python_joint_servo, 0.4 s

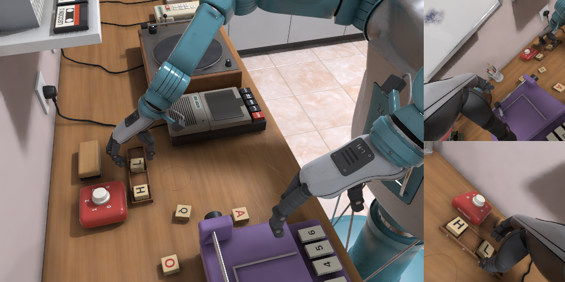R joints 112 28 -122 78 -115 43 -111, 687 -191 42, 0 0 -100, 100 0 0, 52, tips 15 13 125, 21 81 126, 4 81 126. L joints 124 57 -77 136 83 -96 77, 439 200 276, 0 0 -100, -100 0 0, 96, tips 15 12 123, 21 -106 124, 4 -106 125. Torso joints 191. Camera 642 449 704, -16 -69 -70, -97 24 -1
right.servo_j([1.951, 0.497, -2.134, 1.364, -2.003, 0.747, -1.944])
right.gripper.move(0.052)
right.move_thumb(0.015, 0.013, 0.125)
right.move_index(0.021, 0.081, 0.126)
right.move_middle(0.004, 0.081, 0.126)
left.servo_j([2.161, 0.999, -1.342, 2.369, 1.446, -1.670, 1.347])
left.gripper.move(0.096)
left.move_thumb(0.015, 0.012, 0.123)
left.move_index(0.021, -0.106, 0.124)
left.move_middle(0.004, -0.106, 0.125)
torso.move(0.191)

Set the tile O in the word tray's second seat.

right.servo_j([2.007, 0.409, -2.121, 1.391, -1.968, 0.824, -1.883])
right.gripper.move(0.054)
right.move_thumb(0.015, 0.012, 0.125)
right.move_index(0.022, 0.082, 0.126)
left.servo_j([2.160, 1.000, -1.343, 2.369, 1.445, -1.669, 1.346])
